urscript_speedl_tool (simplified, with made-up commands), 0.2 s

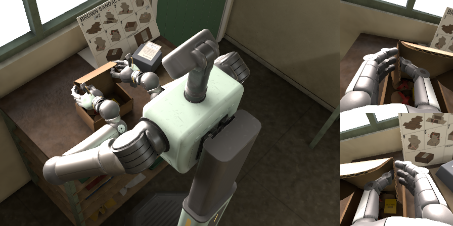R -137 1322 1168, -68 41 61, 70 12 70, 0, tips 0 -8 145, 23 5 146, 0 8 146, -23 10 146. L -273 1322 1032, -61 40 68, 70 -13 71, 0, tips 0 9 145, 23 -6 146, 0 -7 146, -23 -8 146. Base. Camera 2348, 7 81 58, 100 -8 0

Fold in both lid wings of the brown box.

right: speedl(in_tool([0.005, -0.003, 0.009, -0.05, -0.06, -0.15]), a=5)
right: rq_move(255)
right: set_thumb([0.000, 0.000, 0.000])
right: set_index([0.000, 0.000, 0.000])
right: set_middle([0.000, 0.000, 0.000])
right: set_ring([0.000, 0.000, 0.000])
left: speedl(in_tool([0.021, 0.003, 0.024, -0.10, -0.05, 0.21]), a=5)
left: rq_move(255)
left: set_thumb([0.000, 0.000, 0.000])
left: set_index([0.000, 0.000, 0.000])
left: set_middle([0.000, 0.000, 0.000])
left: set_ring([0.000, 0.000, 0.000])
set_base([0.000, 0.000, 0.00])
